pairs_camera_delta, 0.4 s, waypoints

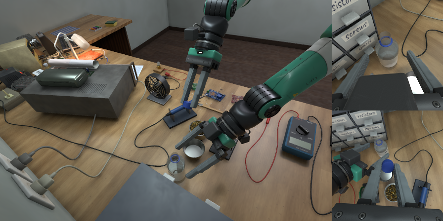R 63 -25 461, -28 94 20, -66 -34 67, 25. L 52 136 467, -68 64 35, -27 -67 69, 80. Base. Camera 523, -10 -70 -71

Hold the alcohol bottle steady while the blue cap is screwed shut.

R: position x=+0 y=+0 z=+0 rotation rx=+0.0 ry=+0.1 rz=-0.1 grip=-6 | L: position x=-26 y=+23 z=+12 rotation rx=+0.1 ry=+0.1 rz=-0.1 | base forward=+0 left=+0 turn_left=+0.0
